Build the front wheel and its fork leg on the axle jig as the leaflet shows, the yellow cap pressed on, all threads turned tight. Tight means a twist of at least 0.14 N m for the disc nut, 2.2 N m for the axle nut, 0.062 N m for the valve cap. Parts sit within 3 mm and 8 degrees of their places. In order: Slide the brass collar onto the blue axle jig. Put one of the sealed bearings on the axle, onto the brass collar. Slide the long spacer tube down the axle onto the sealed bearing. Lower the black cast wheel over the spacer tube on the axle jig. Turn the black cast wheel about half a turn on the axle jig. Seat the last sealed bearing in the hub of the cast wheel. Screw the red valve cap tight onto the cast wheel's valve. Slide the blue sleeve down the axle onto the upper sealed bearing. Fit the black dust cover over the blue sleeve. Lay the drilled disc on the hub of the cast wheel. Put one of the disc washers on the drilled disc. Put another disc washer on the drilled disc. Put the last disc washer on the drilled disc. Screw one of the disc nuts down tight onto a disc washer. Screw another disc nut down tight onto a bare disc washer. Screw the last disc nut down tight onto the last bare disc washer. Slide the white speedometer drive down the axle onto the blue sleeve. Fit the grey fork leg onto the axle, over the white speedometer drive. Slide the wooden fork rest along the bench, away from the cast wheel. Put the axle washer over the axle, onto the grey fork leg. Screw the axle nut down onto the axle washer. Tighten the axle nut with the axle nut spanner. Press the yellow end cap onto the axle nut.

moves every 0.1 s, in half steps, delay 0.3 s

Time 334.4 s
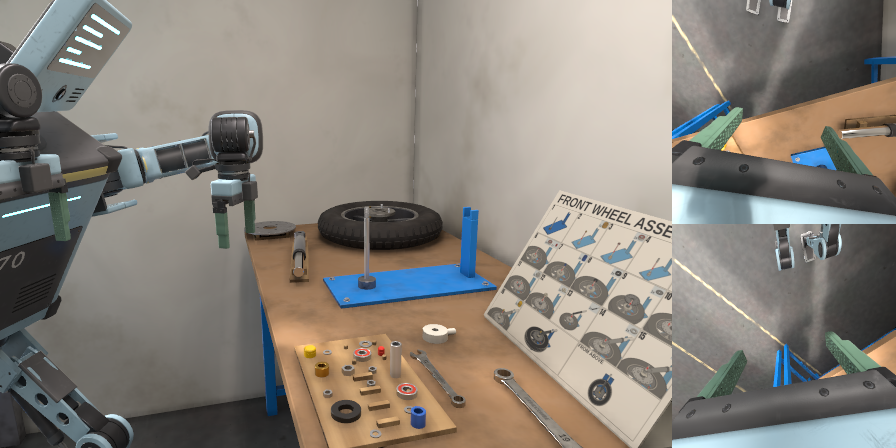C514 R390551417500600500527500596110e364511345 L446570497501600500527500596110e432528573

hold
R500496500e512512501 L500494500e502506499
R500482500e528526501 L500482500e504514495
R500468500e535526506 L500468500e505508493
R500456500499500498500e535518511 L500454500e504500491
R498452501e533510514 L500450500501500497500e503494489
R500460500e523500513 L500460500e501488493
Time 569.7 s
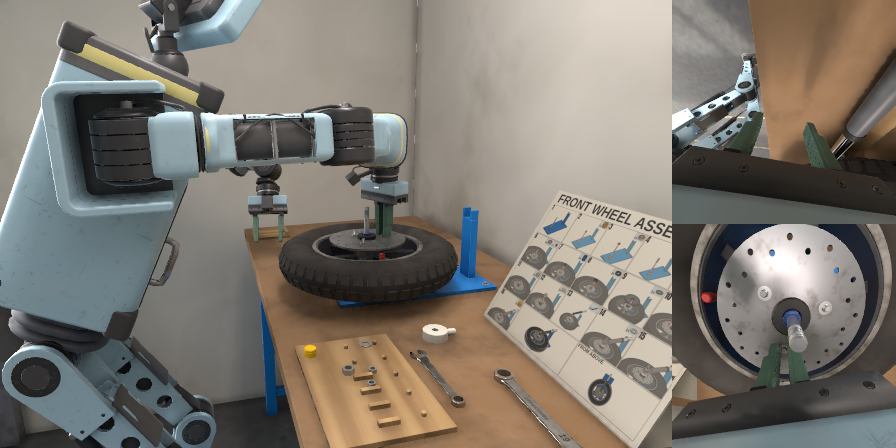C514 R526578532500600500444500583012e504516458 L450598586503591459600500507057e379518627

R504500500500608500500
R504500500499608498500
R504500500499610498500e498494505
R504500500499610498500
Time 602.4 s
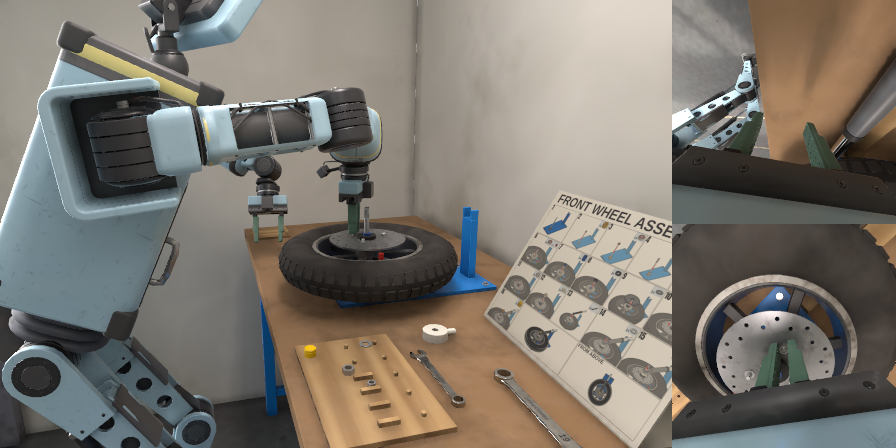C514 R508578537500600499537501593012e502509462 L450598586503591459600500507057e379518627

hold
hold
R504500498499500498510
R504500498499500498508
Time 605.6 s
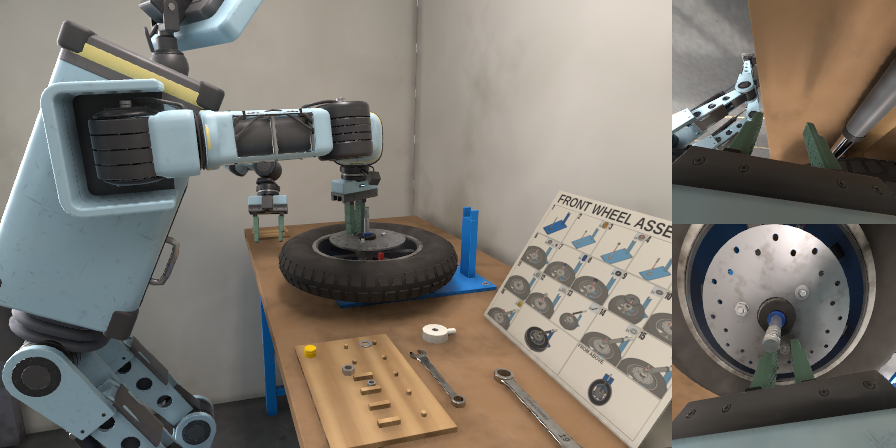C514 R509578537501600499426500433020e503513460 L450598586502591459600500507057e379518627

R500500500500508500500
R500500500500544500500
R500500500500582500500e499492503
R501500502500598500500
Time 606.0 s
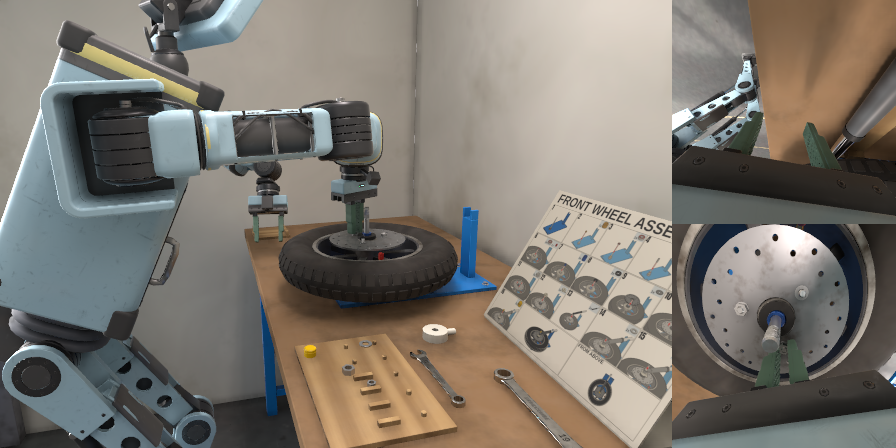C514 R509578537501600499425500434012e503513460 L450598586503591459600500507057e379518627

R501500502500602500500
R501500502500604500500e499494503
R501500502500604500500
R503500501499602498500
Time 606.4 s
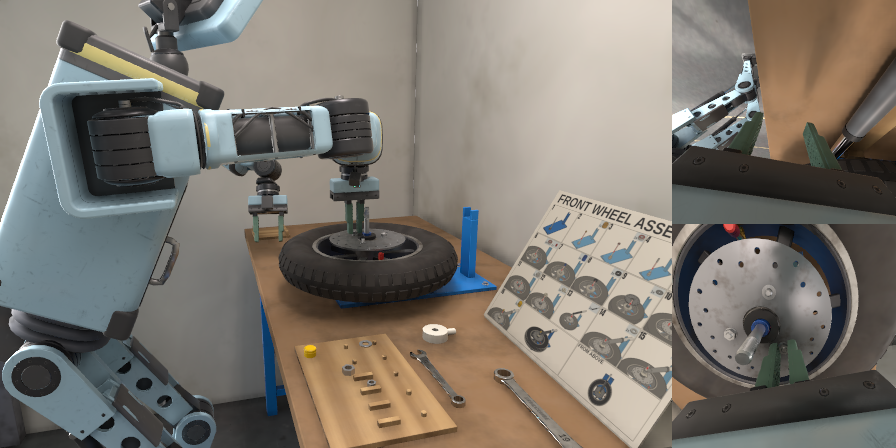C514 R509578536500600499401500488012e503512461 L450598586503591459600500507057e379518627

R503500501499602498500e498494501
R503500501500604500500
R503500501500604500500e498490501
R503500501499602498500
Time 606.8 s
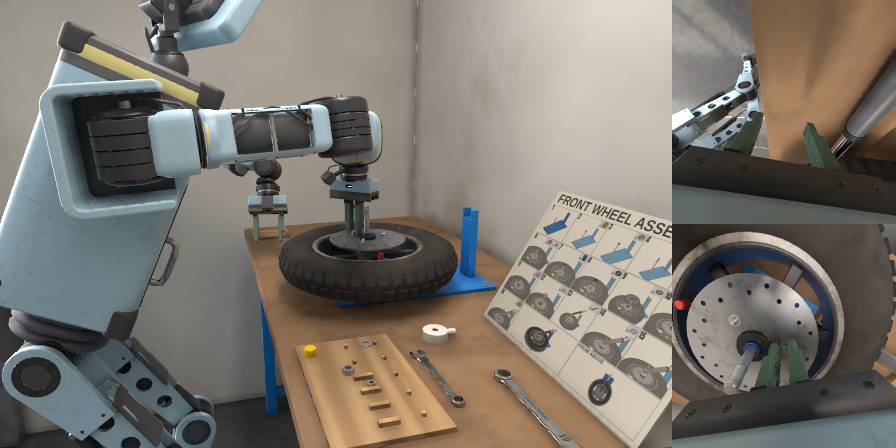C514 R509578536500600498421501562012e502512461 L450598586503591459600500507057e379518627

R504500500499602498500
R504500500499602498500e498490501
R504500500499604498500
R504500498499604498500e498486501
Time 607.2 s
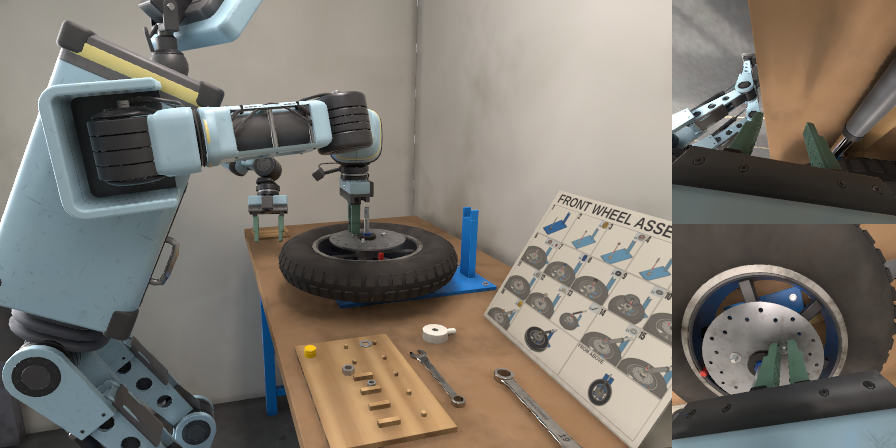C514 R508578537500600498488502599012e502510461 L450598586503591459600500507057e379518627

R504500498499596498500
R504500498499560498500
hold
hold
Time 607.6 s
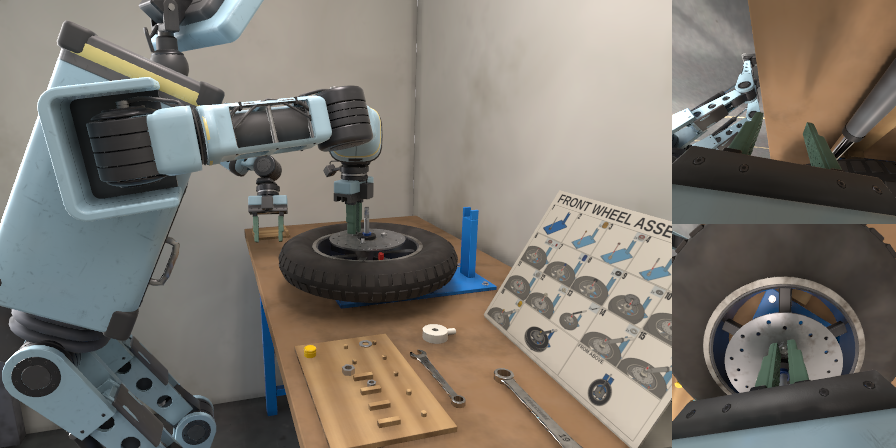C514 R509578537499600499561501579012e502508462 L450598586503591459600500507057e379518627

hold
R504500498500500500510
R504500498500500500508
hold
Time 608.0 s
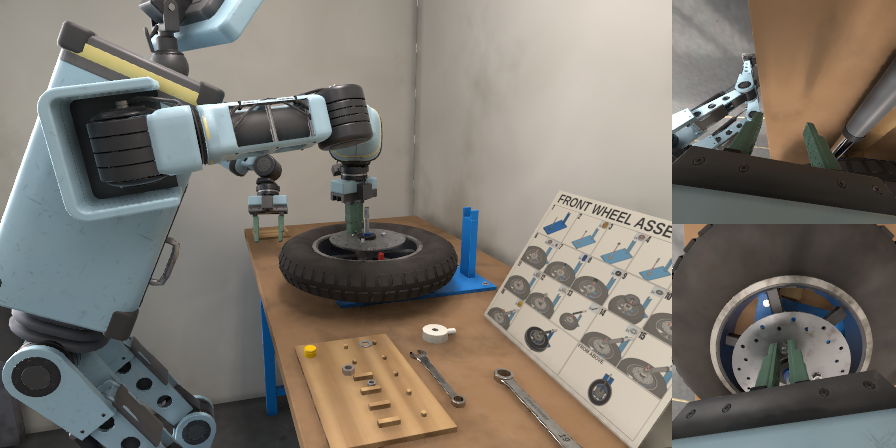C514 R509578537500600499574501567012e502508462 L450598586503591459600500507057e379518627

hold
R498496501500490500500
R500492500500476500500
R500490500500450500500
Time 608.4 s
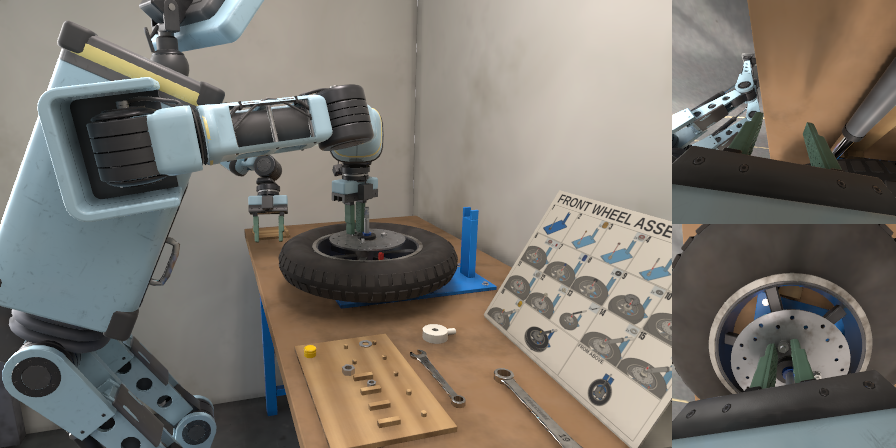C514 R509578537500600499575501567020e502508462 L450598586502591459600500507057e379518627

R500496500500420500500e500500500
R501500497500400500500
R500500500500394500500
R500500500500394500500e500506500
